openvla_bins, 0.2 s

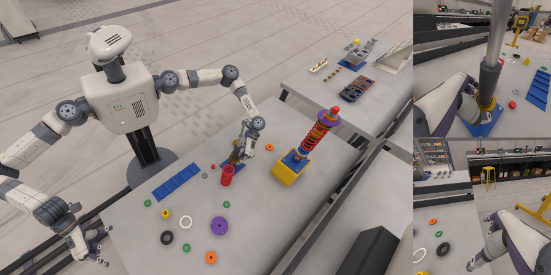R -357 391 685, 57 40 72, 19 79 -59, 72, tips 15 -12 123, 15 106 124, 6 43 74, -10 40 66, -21 39 60. L 157 111 1041, -65 55 53, -18 -78 60, 35, tips 15 -12 124, 14 -79 125, 6 -45 63, -10 -43 56, -22 -42 51. Base. Camera 987, 3 -60 -80

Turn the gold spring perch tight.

128 128 128 128 128 128 191 128 128 128 128 128 128 128 128 128 128 128 128 128 128 128 127 129 128 127 168 182 53 128 128 128 128 128 128 128 128 128 128 128 128 128 128 128 128 128 128
